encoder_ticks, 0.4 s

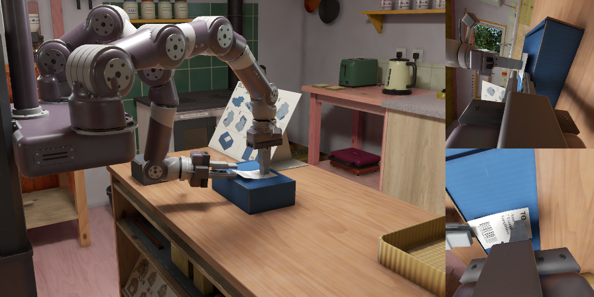R joints -19 74 -3 63 0 44 -69, 568 -15 87, 2 1 -100, 100 -4 2, 0. L joints -32 56 65 70 15 -94 -85, 469 3 96, 95 -29 -11, -12 0 -99, 14. Torso joints 853. Base. Camera -184 -1110 516, 47 84 -26, 87 -49 -1
1832,2895,2016,2768,2046,2544,1268,0,1687,2686,2792,2842,2216,974,1081,14,853,0,0,2048

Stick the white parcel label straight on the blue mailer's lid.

1833,2902,2016,2762,2049,2543,1266,0,1786,2608,2850,2941,2117,931,1078,14,852,0,0,2048
